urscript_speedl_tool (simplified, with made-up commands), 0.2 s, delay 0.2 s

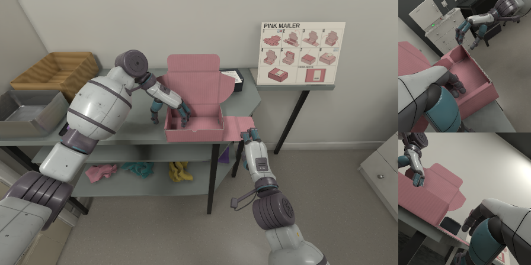R 171 516 435, -2 53 85, -2 -85 53, 52, tips 21 22 153, 29 94 155, 6 94 154. L -118 494 543, -8 100 3, -100 -8 -1, 90, tips 21 -3 153, 30 -113 154, 6 -113 154. Base. Head 0 46. Camera 527, 0 72 70, 100 0 0

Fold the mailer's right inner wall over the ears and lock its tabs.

right: speedl(in_tool([0.000, 0.000, 0.000, 0.00, 0.00, 0.00]), a=5)
right: rq_move(144)
right: set_thumb([0.000, 0.000, 0.000])
right: set_index([0.000, 0.000, 0.000])
right: set_middle([0.000, 0.000, 0.000])
left: speedl(in_tool([0.003, -0.005, 0.043, 0.00, 0.00, 0.00]), a=5)
left: rq_move(63)
left: set_thumb([0.000, 0.000, 0.000])
left: set_index([0.000, 0.000, 0.000])
left: set_middle([0.000, 0.000, 0.000])
set_base([0.000, 0.000, 0.00])
set_head([0.00, 0.00])
